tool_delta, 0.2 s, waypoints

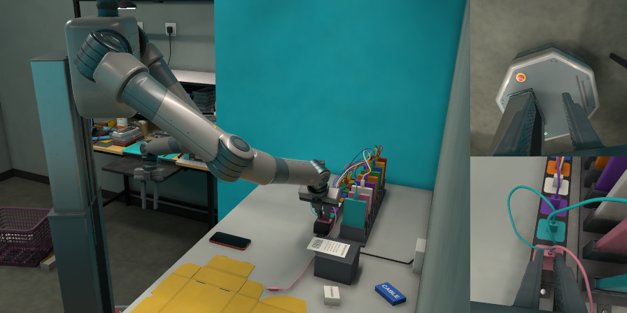R 309 723 1356, 25 83 50, 90 0 -45, 16. L -379 869 1730, -3 97 -23, 100 0 -10, 40. Base. Camera 1605, 0 35 94, 100 0 0

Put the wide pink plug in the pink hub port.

R499499499500499500484 L500499500499500501500 B500500500
